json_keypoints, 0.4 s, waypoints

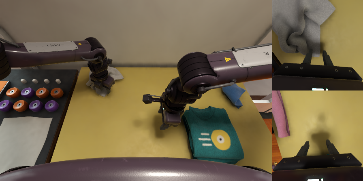R 323 -106 911, 0 10 -99, 100 0 0, 60. L 534 172 813, 4 6 -100, -45 -89 -7, 35. Base. Head 0 56. Camera 128 -1 1416, 55 0 -83, 0 -100 0
{"right": {"points": [323.5, -118.3, 1030.3, 283.6, -106.0, 910.9, 363.2, -106.1, 910.8]}, "left": {"points": [528.7, 165.7, 932.8, 521.8, 148.0, 811.1, 546.3, 197.0, 815.0]}, "base": [0.0, 0.0, 0.000], "head": [0.000, 0.979]}

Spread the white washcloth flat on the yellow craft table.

{"right": {"points": [323.0, -117.8, 1030.5, 283.1, -105.5, 911.2, 362.7, -105.6, 911.1]}, "left": {"points": [527.3, 165.7, 916.5, 521.0, 148.0, 794.9, 545.6, 197.0, 798.9]}, "base": [-0.1, 0.0, 0.000]}
